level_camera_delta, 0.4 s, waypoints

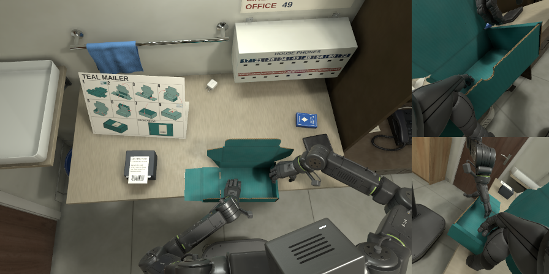R 294 1153 301, 8 99 -13, -100 8 2, 49, tips 13 9 104, 18 70 105, 4 70 105, -11 70 102, -23 73 92. L 119 1245 246, 11 99 -10, -17 -8 -98, 81, tips 14 31 88, 17 -110 90, 4 -110 90, -11 -111 88, -26 -105 70. Base. Camera 2052, -1 92 39, 100 1 0

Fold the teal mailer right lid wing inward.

R588463511511513483532t500474495i500526495m500527496r500525496l500518490 L500512494492501501500t501500500i500500500m501523511r500500501l500499499 B500500500
